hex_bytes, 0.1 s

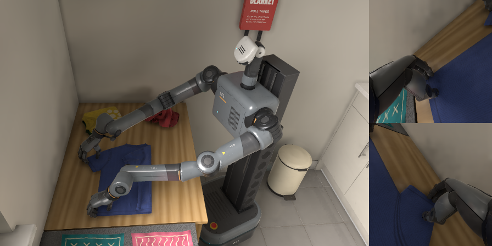R -394 1138 1011, 1 100 -1, -82 0 -58, 37, tips 17 20 124, 26 74 124, 6 73 125, -15 74 121. L -279 1139 720, 1 100 1, 99 -1 12, 36, tips 17 -20 124, 26 -73 125, 6 -73 124, -15 -74 121. Base. Camera 1156, 5 65 76, 100 -8 0

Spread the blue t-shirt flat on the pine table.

7FE8018058008008009C78008008008008008008008008008008008008008008008008008009E8800800800800800800800800800800800800800800800
